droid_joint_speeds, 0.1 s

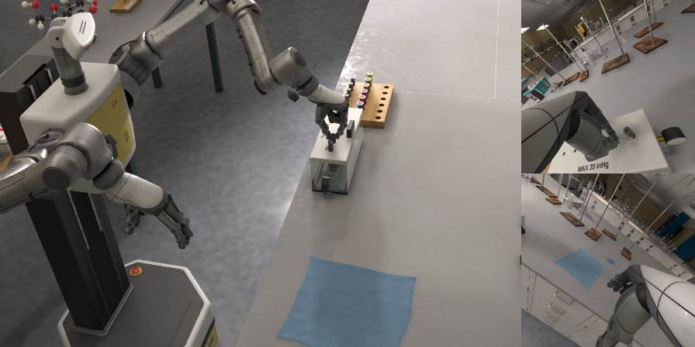R joints 100 107 -72 90 -76 79 -172, 521 -499 303, 0 0 -100, 100 0 0, 104, tips 9 -10 133, 25 112 135, 7 113 135, -11 113 131. L joints 119 46 -114 98 83 -57 95, 748 103 147, 0 -6 -100, -96 -28 2, 0, tips 17 -39 133, 18 -61 135, 7 -48 68, -11 -47 60. Torso joints 642. Base. Camera 1076 -1348 1184, -28 74 -61, 95 28 -9

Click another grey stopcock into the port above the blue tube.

[-0.01, 0.01, -0.01, -0.01, 0.01, -0.01, -0.01, 0.00, 0.000, 0.000, 0.000, 0.000, 0.000, 0.000, 0.000, 0.000, 0.000, 0.000, 0.000, 0.000, -0.17, 0.26, 0.17, 0.04, 0.08, 0.34, 0.01, 1.00, 0.000, 0.000, 0.000, 0.000, 0.000, 0.000, 0.000, 0.000, 0.000, 0.000, 0.000, 0.000, 0.001, 0.000, 0.000, 0.00]
